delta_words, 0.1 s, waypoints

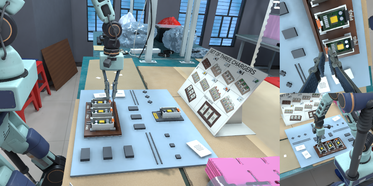R -97 408 867, 1 100 1, -98 1 -19, 12. Base. Camera 489, 3 41 91, 100 -8 0

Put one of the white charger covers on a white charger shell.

R right 19 up 2 away 124 tipaway 0 open 52 B500500500
